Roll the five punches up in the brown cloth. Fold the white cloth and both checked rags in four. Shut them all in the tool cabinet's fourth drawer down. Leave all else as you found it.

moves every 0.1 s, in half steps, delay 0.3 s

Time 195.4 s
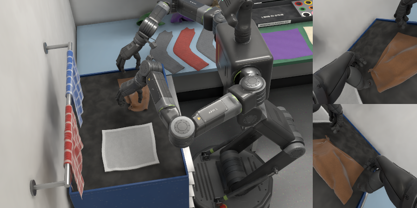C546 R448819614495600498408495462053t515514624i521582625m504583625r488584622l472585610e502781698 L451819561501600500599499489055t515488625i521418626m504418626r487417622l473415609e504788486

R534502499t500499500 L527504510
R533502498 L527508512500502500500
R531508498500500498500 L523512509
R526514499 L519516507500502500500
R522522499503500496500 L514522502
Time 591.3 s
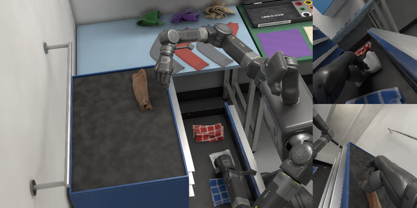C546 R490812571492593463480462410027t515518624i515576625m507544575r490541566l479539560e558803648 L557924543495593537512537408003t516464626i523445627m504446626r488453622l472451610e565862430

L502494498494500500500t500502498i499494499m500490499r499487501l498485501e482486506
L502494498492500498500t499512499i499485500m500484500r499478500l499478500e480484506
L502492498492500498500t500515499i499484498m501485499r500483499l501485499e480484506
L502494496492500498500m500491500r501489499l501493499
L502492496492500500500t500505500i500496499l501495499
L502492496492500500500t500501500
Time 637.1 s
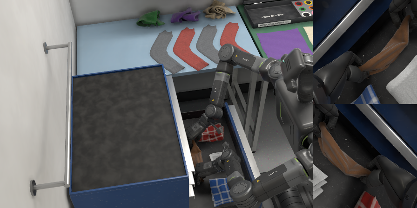C546 R519925578487599494409486461004t515537624i523554626m504557626r487558623l472566610e572833648 L527925529486599502598514487004t515461624i521443627m503443626r487442623l470439611e562848452

R500494498 L500494498500500504500m500498500
R500494498498500502500 L498492498t500499500r500498500
R500494498498500504500 L500494498500500504500t500499500
R500492500 L498492500
R500492500498500504500 L500494500502500504500
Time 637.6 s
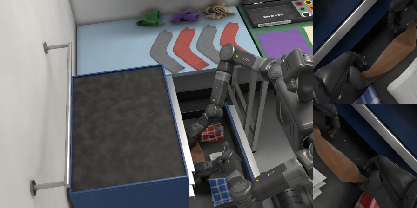C546 R518924578484599493409483461044t515517624i521576625m504576625r487577622l473578609e573833649 L526924529483599502598517487045t515483624i521423625m504424625r487423621l472422609e562847453

L500494498
R500494498 L500496498
R500494498500500502500 L500494498500500502500
hold
hold
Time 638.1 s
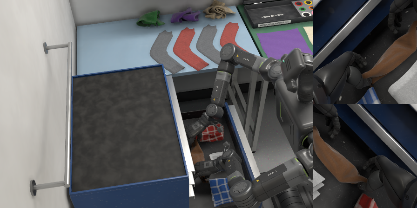C546 R518923578482598492410480461044t515517624i521576625m504577625r487577622l473579609e574834649 L526923529480598502597520487044t515483624i521423625m504424625r487423621l472421609e562847452

hold
R502492502498500504500 L504492496500500506500
R504486506496500506500 L505484492501500510500e509510487
R507478512495500510500 L509476487503500514500e518520475
R507472514495500514500 L511468483503500518500
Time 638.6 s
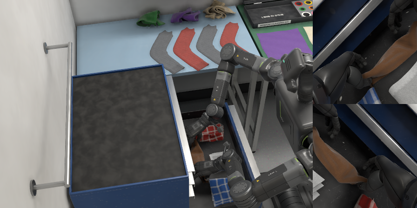C546 R517922577481598492410479461044t515517624i521576625m504577625r487577622l473579609e575834649 L525922529479598502597521487044t515483624i521423625m504424625r487423622l472421609e562847452

R507470518495500516500 L515466479503500520500
R507470516493500516500 L515466479503500520500
R509472517495500514500 L517470479501500514500
R511472517495500510500 L521474477501500508500
R515472517 L522476475
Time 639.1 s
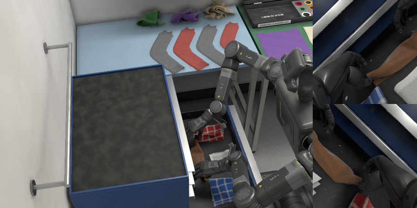C546 R518918580472595488412470462044t515517624i521576625m504577625r487577622l473579609e581833653 L527916526468595504594532488044t515483624i521423625m504424625r487423621l472421609e565849447

R517474517 L524478472e504486476
R519476515 L524478474
R519476517 L524478474500500498500
R521476515502500500500 L526480474
R521476517 L524478474500500498500
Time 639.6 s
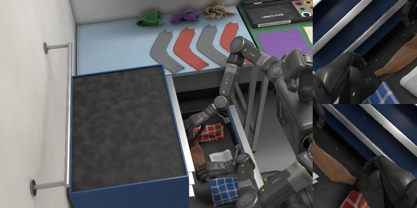C546 R521911585466593485415462464044t515517624i521576625m504577625r487577622l473579609e588830657 L532910520462592505591539488044t515483624i521423625m504424625r487423621l472421609e567848441

R521478515502500498500 L524478474
R521478517 L524478474500500498500
R521478517500500498500 L527480476e505484478
R521476517 L526480474500500498500
R521476515500500498500 L524480474
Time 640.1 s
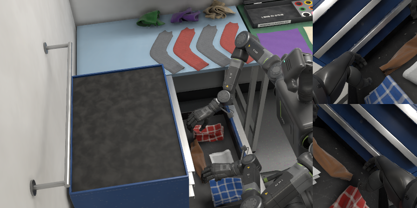C546 R526906589466593486415463463044t515517624i521576625m504577625r487577622l473579609e594825660 L537905514463593505592538488044t515483624i521423625m504424625r487423622l472421609e569845434

R521476515 L524478474500500498500
R521478517502500498500 L524478474500500498500
R521478517 L524478474
R519478515 L523482477498500498500
R515482511 L521484481
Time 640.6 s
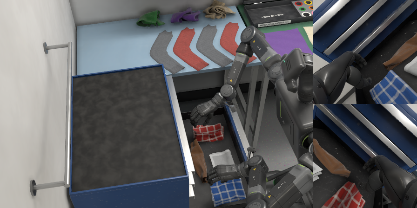C546 R530901593467593486414464463044t515517624i521576625m504577625r487577622l473579609e601819663 L543900508464593505593536488044t515483624i521423625m504424625r487423622l472421609e571842428

R510486507500500498500 L515488485500500498500
R508490505 L509490487e503488492
hold
hold
hold
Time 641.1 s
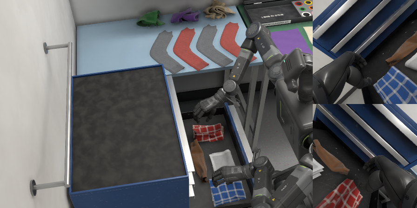C546 R534897596469594486414466463044t515517624i521576625m504577625r487577622l473579609e607815664 L548897503466594504593535488044t515483624i521423625m504424625r487423621l472421609e574840423

hold
L502498498
R510498497500500502500t500507500i500495500m500495500r500494500l500494500
R522498493500502504500t500512500i500489500m500489500r500489500l500488500
R541500487498504506500t500513500i500489500m500488500r500488500l500488500
R557500482499504508500t500504500i500494500m500495500r500495500l500496500
R571502479497504510500t500506498i500497499m500499499r500495500l500496500
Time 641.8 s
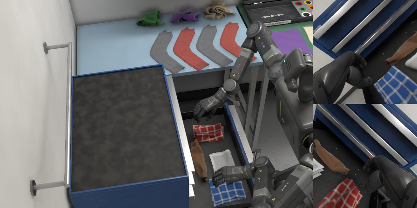C546 R535896597469594486414466463041t515519625i521575625m504575625r487575622l473577609e608814664 L548896503466594504593535488044t515483624i521423625m504424625r487423622l472421609e574839422

R575502477497506512500t500501500i500498500m500498500r500498500l500498500
R575502477495506512500t500501500i500499500m500499500r500497500l500497500
R573500477495506512500t500508498i500496499m500497499
R573502477497506512500t500501500i500499500m500498500
R575502475497504512500t500502500i500499500m500499500
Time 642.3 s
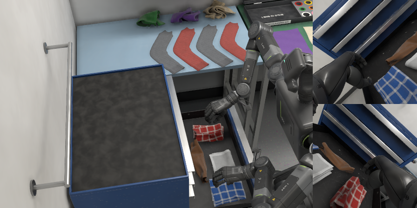C546 R548897593461591486415459467018t516532624i521564625m504565625r487563622l473565609e610814665 L548896503466594504593535488044t515483624i521423625m504424625r487423622l472421609e574839422

R573504475497506510500t501508498i500496499m500498500
R573502475497506510500t500498500i500501500m500501500
R573504475497508512500t500504499i500498500m500498500
R573504475497510512500t499494502i500502501m500499501e483588479
R572506473497512512500t500501500i500501500m500499500e492598474
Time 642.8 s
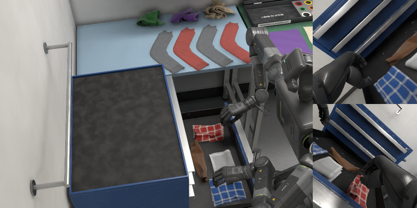C546 R565897588451586485418449473010t516536623i521561624m504562625r487561622l473564609e606820664 L548896503466594504593535488044t515483624i521423625m504424625r487423622l472421609e574839422

R572506473499512512500t501509497i500495499m500497499e510600471
R570506473499510512500t500497501i500499501m500499500e528594470
R570508473499510510500m500500501e546586471
R570510473497510512500i500502501e560578468
R568516474497510512500m500501500e570570465
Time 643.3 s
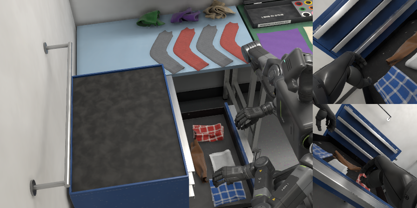C546 R583898582442580487422440481007t516539623i521560625m504560625r487561622l473564609e602841658 L548896503466594504593535488044t515483624i521423625m504424625r487423622l472421609e574838422

R557532478497510514500e570558467
R539552485499506514500e564546472
R520562493499504512500e551532477
R506562498499500510500e537522482
R500548498498500506500e527514486
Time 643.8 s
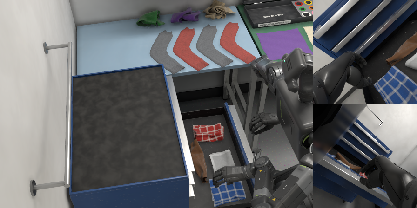C546 R599902576433573490428432489013t515533625i521560626m504561625r487561622l473564609e616860651 L549896503466594504593535488044t515483624i521423625m504424625r487423622l472421609e574839422

R500536500500500504500e519510491
R500522500500500502500e514506493
hold
hold
R500500498
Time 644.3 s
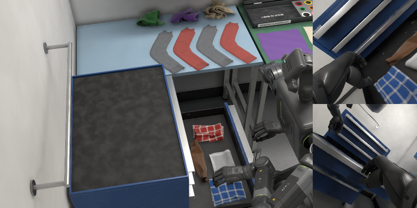C546 R601914575427567491433426491013t515533625i521560626m504561625r487561622l473564609e626865646 L549896503466594504593535488044t515483624i521423625m504424625r487423622l472421609e574839422

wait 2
R496498498
R490498499
R488498499
R488500499
R488498499
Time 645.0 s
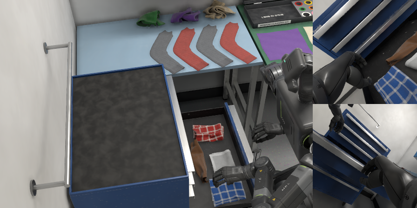C546 R601916575426567491434426491013t515533625i521560626m504561625r487561622l473564609e626866646 L549896503466594504593535488044t515483624i521423625m504424625r487423622l472421609e574839422

R488498497
R488498497
R488500497
R488498499
R488498499
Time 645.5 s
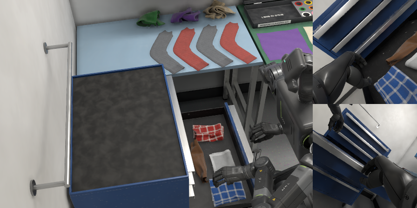C546 R598916575426567491434426491013t515533625i521560626m504561625r487561622l473564609e625865646 L549896503466594504593535488044t515483624i521423625m504424625r487423622l472421609e574839422

R488498499
R488500497
R488500497
R488500497
R486500497
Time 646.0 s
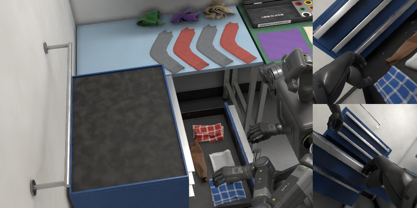C546 R595916575426567491434426491013t515533625i521560626m504561625r487561622l473564609e624865647 L549896503466594504593535488044t515483624i521423625m504424625r487423622l472421609e574839422

R484500497i500501500
R482500497m500503502
R484500497m500504502
R488500499
Rm500505502
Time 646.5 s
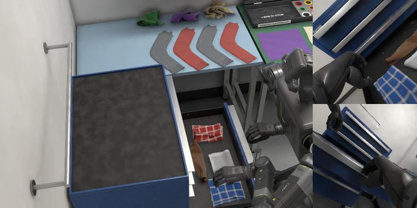C546 R593916574426567491434426491011t515533625i521560625m504558624r487561622l473564609e623865647 L549896503466594504593535488044t515483624i521423625m504424625r487423622l472421609e574839422

hold
Rm500505502
Rm500506502
R492500499
R484500497
R474500496m500506502
R466500494m500507502
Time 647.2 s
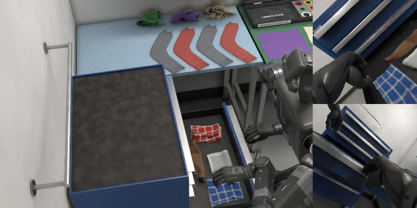C546 R591916574426567491434426491012t515533625i521561625m504559625r487561622l473564609e623865647 L549896503466594504593535488044t515483624i521423625m504424625r487423622l472421609e574839422

R460500495
R457500493
R455498493498500500500
R455498493m500506503
R457498493
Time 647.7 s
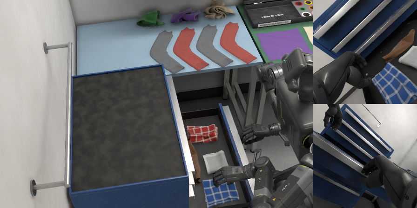C546 R585917573426567491434426491013t515533625i521561626m504560625r487561622l473564609e621865647 L549896503466594504593535488044t515483624i521423625m504424625r487423622l472421609e574839422

R457500493
R457498493
R457498493
R457498493m499506501e474498500
R457500493e474498500
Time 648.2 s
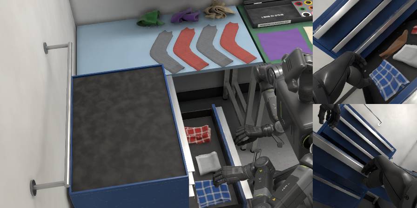C546 R576917572426567490434425492013t515533625i521561626m504561626r487561622l473564609e617865647 L549896503466594504593535488044t515483624i521423625m504424625r487423622l472421609e574839422

R458500495e478498499
R458500495m500506502
R456498495
R458498495500498498500
R458498495
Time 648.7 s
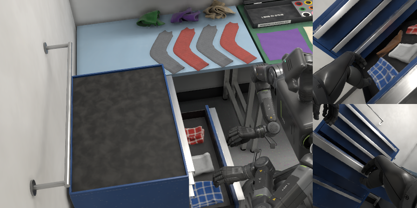C546 R567917571426567490434426492013t515533625i521561626m504561625r487561622l473564609e613865646 L549896503466594504593535488044t515483624i521423625m504424625r487423622l472421609e574838422

R457498493
R457500493
R457500493m500505502
R460500495
R464498494m500504502
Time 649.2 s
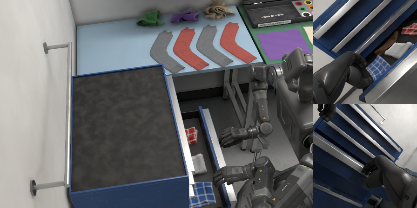C546 R559917570427567490433426491013t515533625i521561626m504561625r487561622l473564609e609865646 L549896503466594504593535488044t515483624i521423625m504424625r487423622l472421609e574839422

R470498496
R478500495m500503501
R484500497
hold
R494500498500500500500
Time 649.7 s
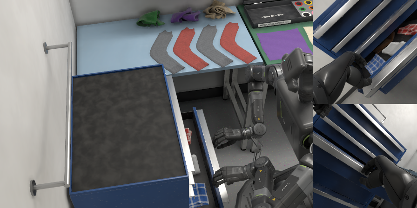C546 R550917569427567489433426491013t515533625i521561626m504562626r487561622l473564609e606865645 L548896503466594504593535488044t515483624i521423625m504424625r487423622l472421609e574839422

Rm500503501
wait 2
R492500499m500503501
R484500497
R472500496
R464500494
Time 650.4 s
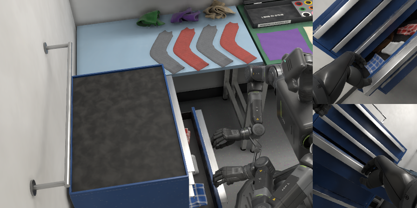C546 R549917568426567490434426491013t515533625i521561626m504561625r487561622l473564609e606866645 L549896503466594504593535488044t515483624i521423625m504424625r487423622l472421609e574839422

R460500495
R460500495e478502493
R460500495
R460500495
R460500495
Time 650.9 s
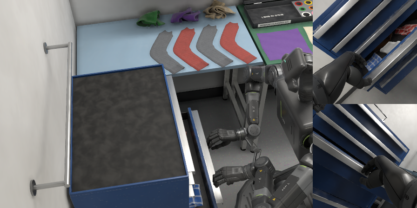C546 R542917568426567490434426491013t515533625i521561626m504560625r487561622l473564609e604866644 L549896503466594504593535488044t515483624i521423625m504424625r487423622l472421609e574839422

R462500494
R462500494
R459500493m500504502
R459500493
R460500495
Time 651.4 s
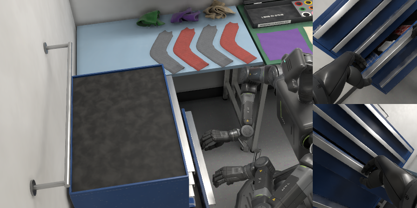C546 R534917566426567490434426491013t515533625i521561626m504560625r487561622l473564609e600867643 L548896503466594504593535488044t515483624i521423625m504424625r487423622l472421609e574839422

R462498494
R462498494
R464498494m499505502e479502489
R468500494e479502491
R476500496e484500493
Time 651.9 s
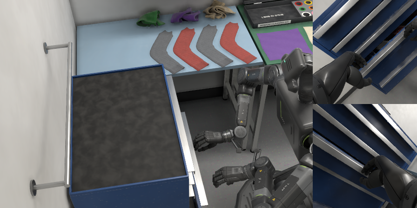C546 R526917565426567490434426491013t515533625i521561626m504560625r487561622l473564609e596867641 L548896503466594504593535488044t515483624i521423625m504424625r487423622l472421609e574839422

R482498497
R490498499m500504501
hold
hold
hold
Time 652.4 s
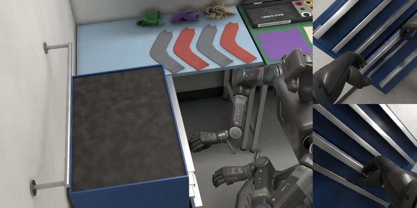C546 R520917564427567489433426491013t515533625i521561626m504561626r487561622l473564609e593868639 L548896503466594504593535488044t515483624i521423625m504424625r487423622l472421609e574839422

R494498500
R490498499
R488498499502502500500m500505501
R488498499
R488498499
R488498499m500506502
R488498499
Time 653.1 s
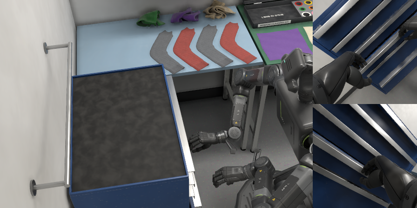C546 R518917564427567490433426491013t515533625i521561626m504560625r487561622l473564609e592868639 L548896503466594504593535488044t515483624i521423625m504424625r487423621l472421609e574839422

R488498499
R488498499
R486498499m500506503
R486498499
R486498499
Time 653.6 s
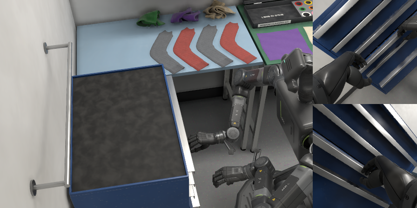C546 R517917564427567491433426491013t515533625i521561626m504560625r487561622l473564609e592868638 L548896503466594504593535488044t515483624i521423625m504424625r487423622l472421609e574839422

R488498499
R490496499
R492496499
R492498499m500497499
R492498499m500495498
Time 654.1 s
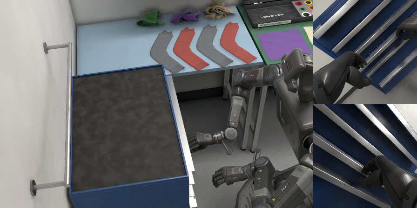C546 R514917564427567491433426491014t515533625i521561626m504563627r487561622l473564609e591868637 L548896503466594504593535488044t515483624i521423625m504424625r487423622l472421609e574839422

R492498499
R494498498
R494498498
R494498498
R492496499
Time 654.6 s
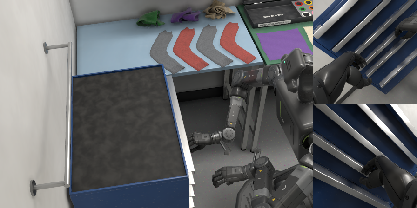C546 R511917564427567491433426491013t515533625i521561626m504562626r487561622l473564609e590869637 L548896503466594504593535488044t515483624i521423625m504424625r487423622l472421609e574839422

R492498499
R490498499
R488500499m500504501
R486500499
R500500500m500507503
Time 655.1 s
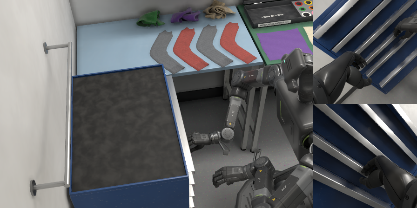C546 R510916563426567491433426491011t515533625i521560625m504558624r487561622l473564609e589869636 L548896503466594504593535488044t515483624i521423625m504424625r487423622l472421609e574839422

R500500500500500500500i500504501m499508504
Ri500504501m499508504
Rm499508503
hold
Rm500508503
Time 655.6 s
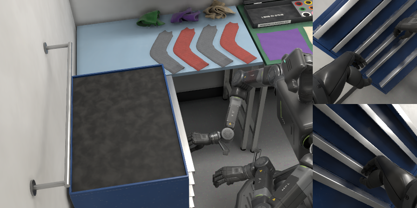C546 R510916563426567491434426491011t515533625i521560625m504558624r487561622l473564609e589869636 L548896503466594504593535488044t515483624i521423625m504424625r487423622l472421609e574839422

R496498500m500509503
R500500500i501502501
R506498502m500509503
R516498501m500509503
R526496502
R534498504i499499499m500503501
R538498506m500495498
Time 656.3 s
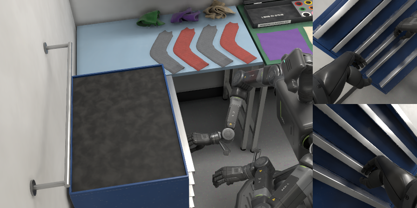C546 R511917563426567491434426491014t515533625i521562626m504562626r487561622l473564609e590869636 L548896503466594504593535488044t515483624i521423625m504424625r487423622l472421609e574839422

R534496506m500493498
R530496504m500494498
R522498501
R516498501
R510498501
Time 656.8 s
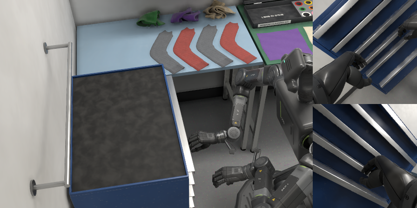C546 R518916565426567491434426491014t515533625i521561625m504563626r487561622l473564609e593868639 L548896503466594504593535488044t515483624i521423625m504424625r487423622l472421609e574839422

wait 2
R502498498
hold
R504498500t500496500i500504500m500504500r500504500l500504500 Lt500504500i500497500m500496500r500496500l500496500
R508496501t500491500i500509500m500510500r500510500l500509500 L504500500t500510500i500491500m500490500r500491500l500491500
R516492505500500498500t500486500i500514500m500514500r500514500l500513500 L506504500500500502500t500514500i500486500m500486500r500486500l500488499
R525490508502500494500t500483500i500516500m500516500r500515500l500516500 L508506499t500514500i500486500m500486500r500486500l501489498
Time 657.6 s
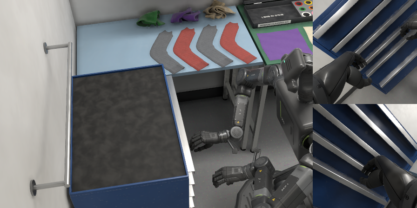C546 R521916565426567491434426491013t515533625i521561625m504561625r487561622l473564609e595868639 L548896503466594504593535488044t515483624i521423625m504424625r487423622l472421609e574839422

R531488510502500494500t500482500i500517500m500517500r500517500l500517500e505480520 L510508499500500504500
R533488510502500494500t500482500i500517500m500517500r500516500l500516498 L510508501500500504500l500496499
R533488510500500494500t500487500i500513500m500513500r500514500l500511497 L512510501500500504500
R535488510499498492500 L512510501
R535488510501500492500 L512508501500500504500
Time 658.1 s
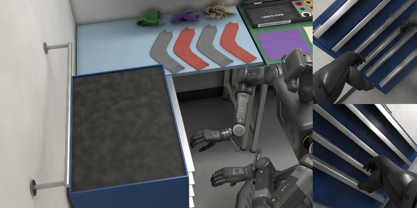C546 R525915566428569491432428491053t515513625i521581625m504581626r487581622l472585610e596866642 L549897503465593504593536488078t515499625i521406625m504407626r487406622l473406607e575840423

R535488510502500494500 L510508501
R535488510502500494500 L510510499502500504500
R535488510502500494500 L510510499
R533488510502500494500 L512510499500500504500
R533488510500500494500 L510508501
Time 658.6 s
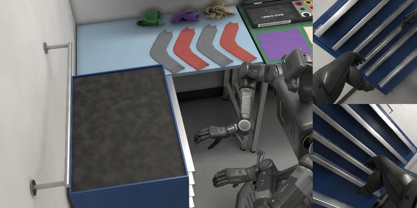C546 R534913569432573491427432490079t515500625i521594625m504594626r487595622l472594607e599862646 L552900503462592504592538488080t515501624i521406625m504406625r487405622l472404607e576844424

R531488512500500494500 L510508501500500504500
R529488508500500494500 L508508499
R524492506502500494500 L508508499500500502500e512516497
R518492505 L506504500500500502500e516518495
R514494503 L504502500e516518493
